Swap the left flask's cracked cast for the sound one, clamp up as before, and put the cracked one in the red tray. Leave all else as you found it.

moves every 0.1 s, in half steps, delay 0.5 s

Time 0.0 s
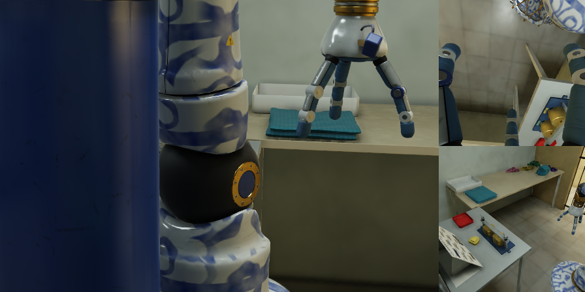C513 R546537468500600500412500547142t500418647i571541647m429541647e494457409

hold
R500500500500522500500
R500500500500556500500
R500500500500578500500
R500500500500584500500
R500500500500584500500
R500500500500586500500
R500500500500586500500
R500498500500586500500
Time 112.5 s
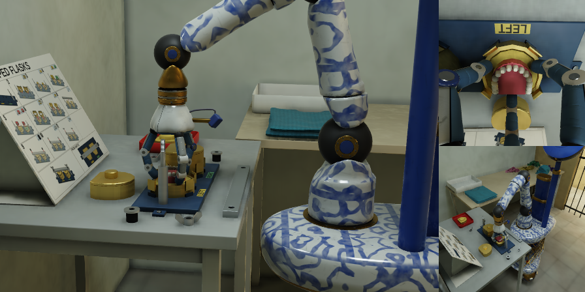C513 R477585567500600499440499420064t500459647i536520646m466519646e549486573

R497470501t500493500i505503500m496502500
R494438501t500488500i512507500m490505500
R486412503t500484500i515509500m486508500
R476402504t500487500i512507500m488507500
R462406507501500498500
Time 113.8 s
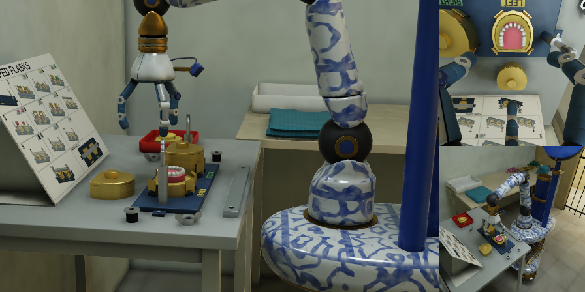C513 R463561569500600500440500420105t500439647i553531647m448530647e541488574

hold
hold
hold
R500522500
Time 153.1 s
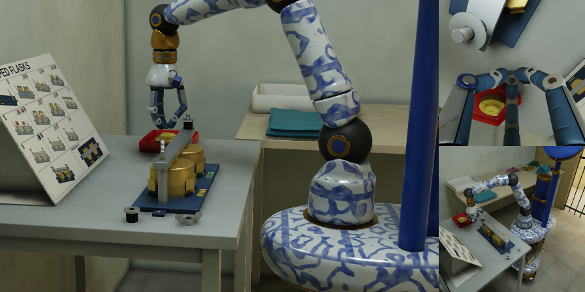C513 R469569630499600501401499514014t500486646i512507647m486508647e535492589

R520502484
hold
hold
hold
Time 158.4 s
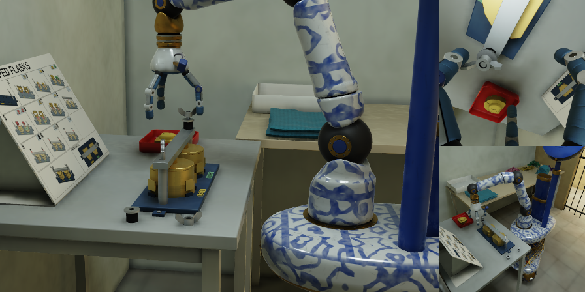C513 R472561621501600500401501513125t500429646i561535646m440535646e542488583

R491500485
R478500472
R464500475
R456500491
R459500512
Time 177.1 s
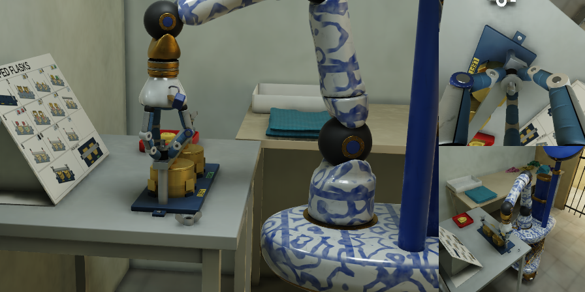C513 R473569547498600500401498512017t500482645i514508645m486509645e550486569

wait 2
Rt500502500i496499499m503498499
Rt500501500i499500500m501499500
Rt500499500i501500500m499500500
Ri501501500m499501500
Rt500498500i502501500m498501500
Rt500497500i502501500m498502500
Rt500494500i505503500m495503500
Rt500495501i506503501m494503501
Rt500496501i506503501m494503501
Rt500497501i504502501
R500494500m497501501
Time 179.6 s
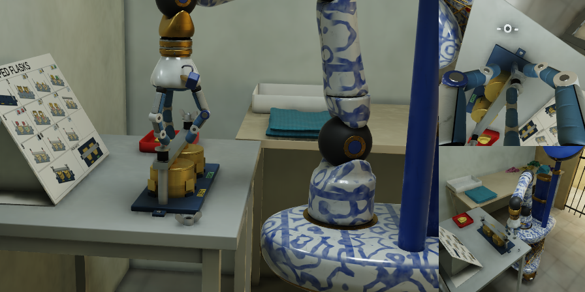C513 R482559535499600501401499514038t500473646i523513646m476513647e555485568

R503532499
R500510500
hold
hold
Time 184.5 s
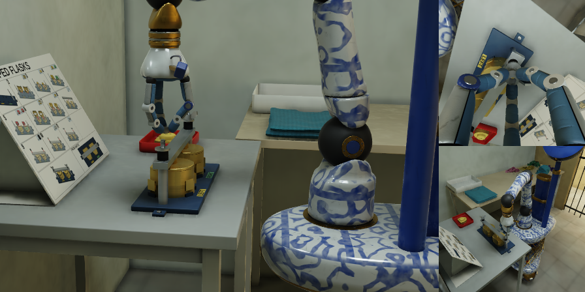C513 R475555546500600499401500512014t500487647i513508647m486508647e552485569

R500510500502498501500
R500512500
R500510500500498500500
R502510501
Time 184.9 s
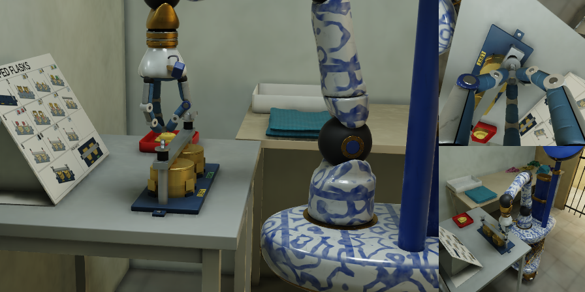C513 R474555547500600500401500513014t500486647i513507646m485509647e552485569

R502510501
R500508500
R498508499
R500508500
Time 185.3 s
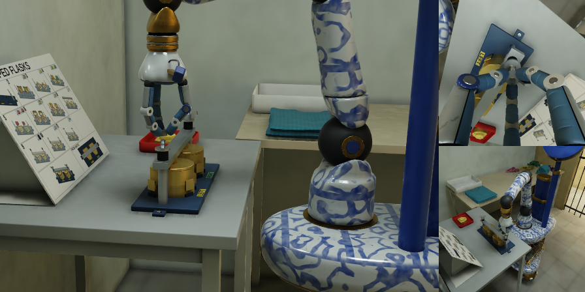C513 R474557547500600500401500511014t500486647i513507646m485509647e551485569

R502508501
R500510500
R500510500
R500510500
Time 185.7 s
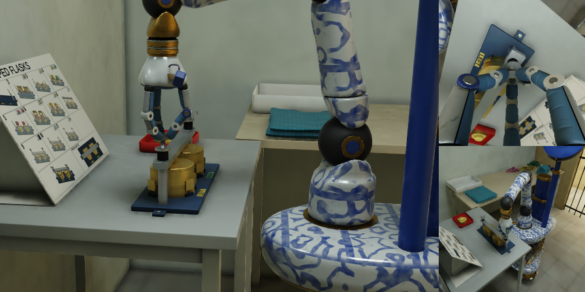C513 R474559547500600500401500511014t500486647i513507646m485509647e551485569

hold
R500500500t499506498i493497497m509495496
Rm509495495
Ri493496496
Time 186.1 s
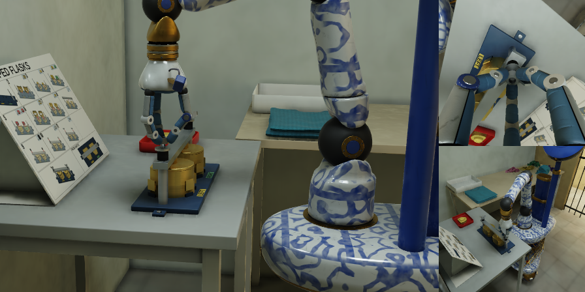C513 R474561547500600500401500511014t500486647i513507646m485509647e551486569

R499500502
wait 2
R496500502t500505498i494497497m508495496
R493500503t500502499i497499499m503498499
R491500504t500500499i500501500m500501500
R489500502t500500499i501501500m499501500
R488500504t500500499i501502500m498502500
R488502504t500500499i502503500m497502500
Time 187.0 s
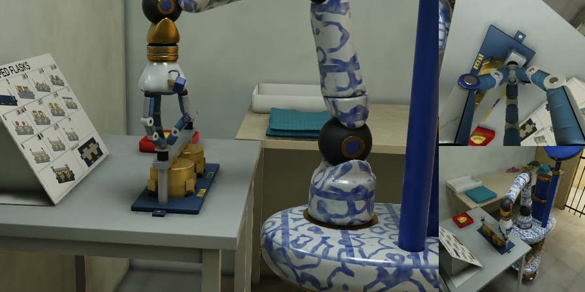C513 R474561547500600500401500511014t500486647i513507646m486508646e551486569

R488502504t500499499i503505500m496503500
R488500504t500493498i509509500m491505500
R485500505t500488497i514513499m488507500
R486500503t500483497i518514499m485508500
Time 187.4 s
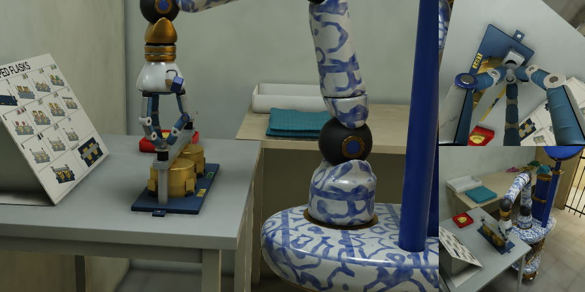C513 R473561547500600500401500511018t500481648i515506646m485509646e550486569

R489500502t500479497i517511499m484509500
R491500504t500476497i514508500m483509500
R489498502t500484501i513506501m483509500
R490498501t500489502i514507501m483509500
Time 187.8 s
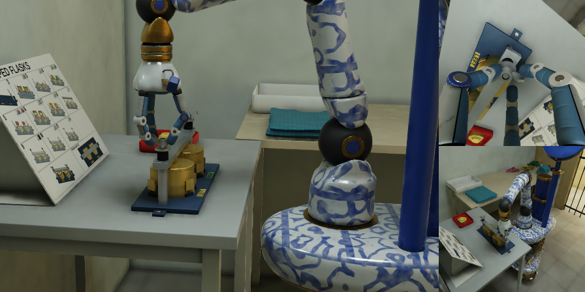C513 R471561548500600500401500511035t500473647i522511646m479512646e548486568

R490498501t500490503i515508501m484510500
R490500501t500489501i515508500m485509500
R489500502t500490501i509505500m491505500
R489500502t500494500m496502500
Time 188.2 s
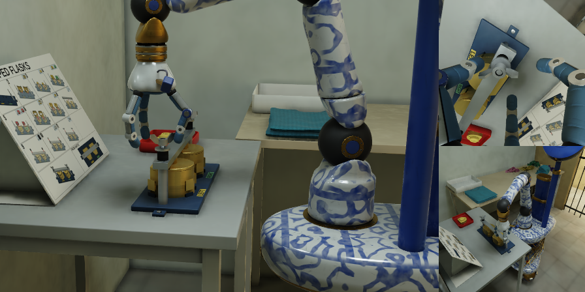C513 R468561548500600500401500511082t500447644i541524646m460523647e546487568

R490500501t500498500
R488500500
R487500501
R489500502
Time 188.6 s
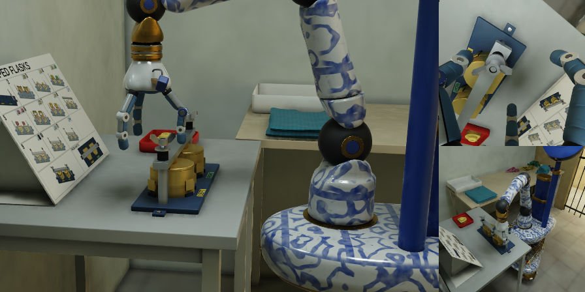C513 R466561548500600500401500511120t500433647i559534647m440534647e544487568

R489500502
R490498501
R493498500
R497500501
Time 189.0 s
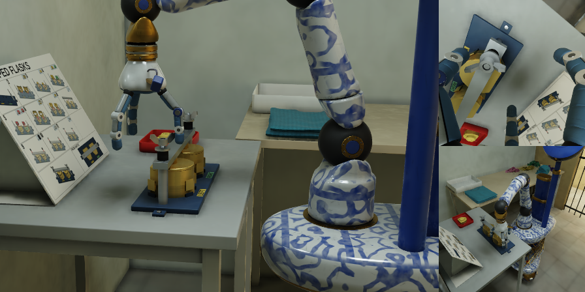C513 R464561549500600500401500511125t500429647i560535647m439535647e542488568

hold
hold
R489500484
R477500469
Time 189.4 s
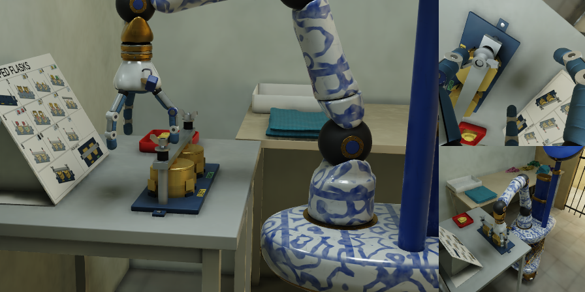C513 R461561549500600500401500511125t500430647i560535647m439535647e540489568

R465500473
R459500490
R457500511
R466500528
R484500540
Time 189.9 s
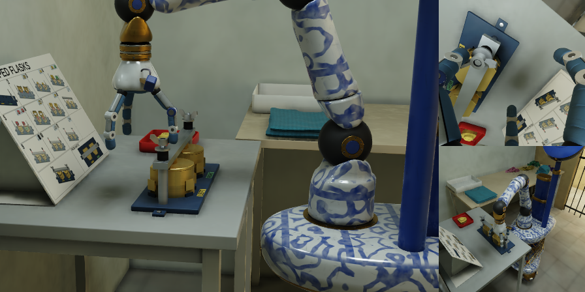C513 R460561547500600500401500511125t500429647i560535647m439535647e537490567

R500500545t500502500
R519500541
R536500530t500501500
R544498509
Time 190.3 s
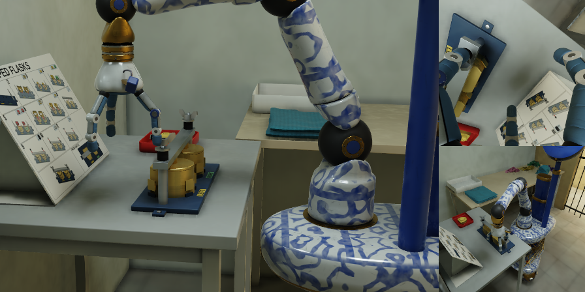C513 R452561545500600500401500511125t500429647i560535647m439535647e530493566

R544498490
R534500472t500497500
R521500459t500496499
R499500454t500495499
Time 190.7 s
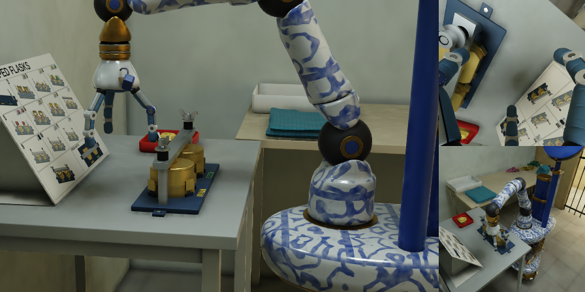C513 R452561553500600500401500512124t500431647i560535647m439535647e531492568

R480500457
R463502472
R456502491
R457500511
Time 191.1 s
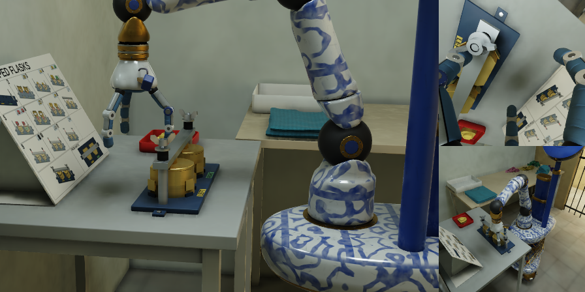C513 R460561553499600500401499511123t500433647i560535647m439535647e539489569

R464500527t500504501
R481500540t500505501
R499500547t500506501
R522500540t500505501
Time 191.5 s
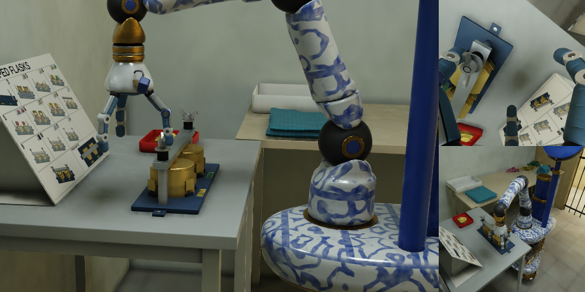C513 R457561545500600500401500511127t500426646i560535647m439535647e535491567

R537500528
R544498509
R544498490t500498500
R533500471
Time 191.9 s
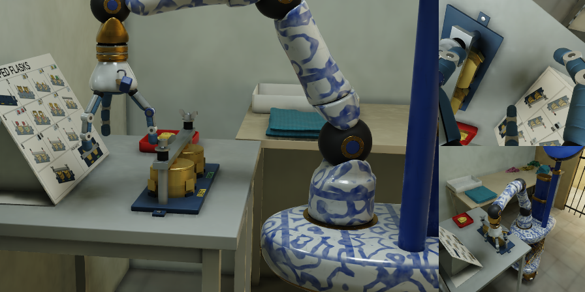C513 R450561549500600500401500512127t500427646i560535647m439535647e529493567

R520500458t500495499
R499500454t500495499
R480500457t500496499
R463502472t500498500
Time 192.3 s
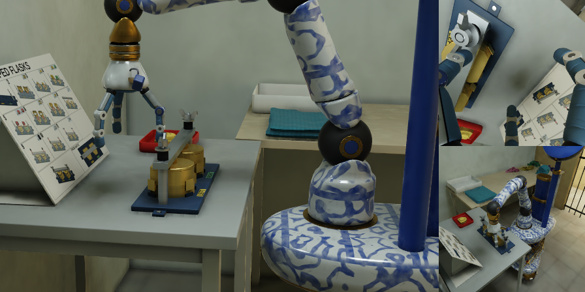C513 R456562555500600500401500512122t500434647i560535647m439535647e536490569

R456502491
R456500512
R463500528t500504501
R483500541t500506501
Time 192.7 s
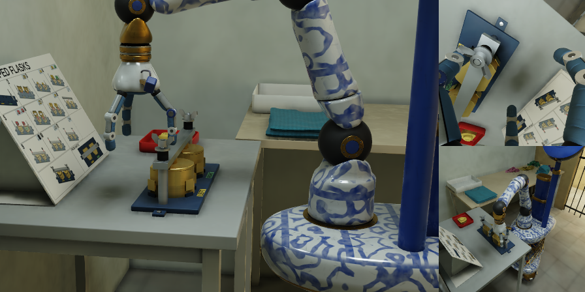C513 R461561548500600500401500511124t500430647i560535647m439535647e538489568

R501500546t500506501
R522500540t500505501
R537500528
R543498506
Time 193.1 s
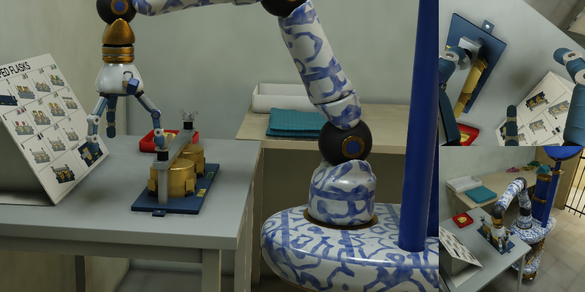C513 R453562545500600500401500511128t500424646i560535647m439535647e530493566

R543498489t500498499
R533500471t500496499
R520500458t500494499
R499500454t500493499
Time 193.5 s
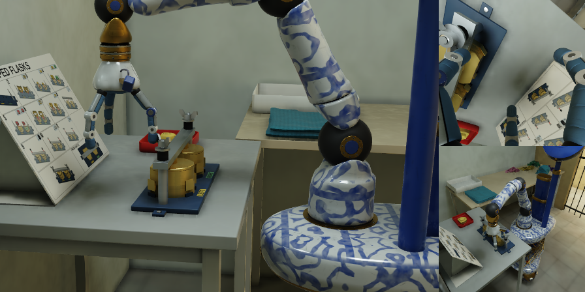C513 R452562553500600500401500512123t500432647i560535647m439535647e531492569

R479500458t500495499
R463502472
R456502491
R456500512t500503500
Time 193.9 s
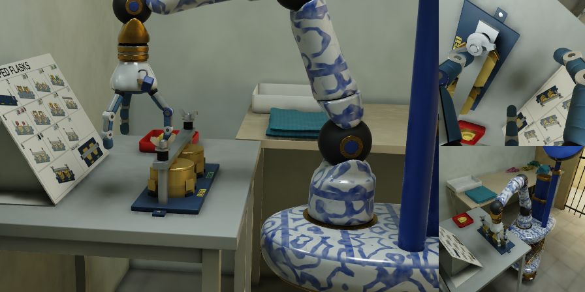C513 R460562552499600500401499511121t500435647i560535647m439535647e539489569

R464500530t500505501
R483500541t500506501
R501500546t500506501
R523500538
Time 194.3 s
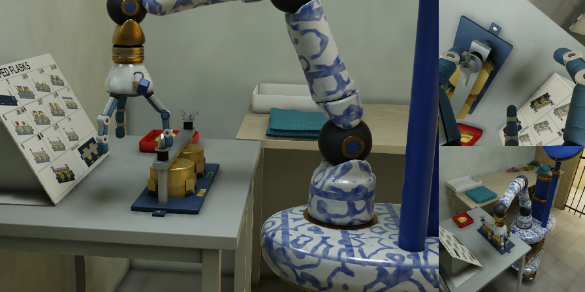C513 R457562545500600500401500511128t500425646i560535647m439535647e534491567

R538500526t500502501
R545498507
R544500490t500498500
R531500470t500496500
